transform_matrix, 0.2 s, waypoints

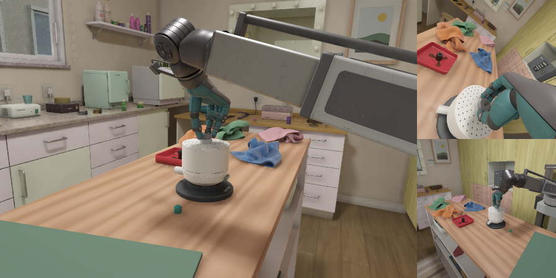R 644 -188 150, 1 0 -100, -32 -95 0, 22, tips 14 28 122, 24 65 123, 6 66 123, -8 30 70, -17 31 62. Base. Camera 368 434 284, 39 -90 -22, -92 -40 3
matrix: 0.946 -0.323 0.007 0.644 -0.323 -0.946 -0.002 -0.188 0.007 -0.001 -1.000 0.150; gripper: 0.022; thumb: 0.014 0.028 0.122; index: 0.024 0.065 0.123; middle: 0.006 0.066 0.123; ring: -0.008 0.030 0.070; little: -0.017 0.031 0.062
base: 0.000 0.000 0.000

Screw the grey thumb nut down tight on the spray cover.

gripper: 0.007; thumb: 0.016 0.032 0.121; index: 0.024 0.066 0.123; middle: 0.007 0.065 0.123; ring: -0.009 0.030 0.073; little: -0.017 0.032 0.066
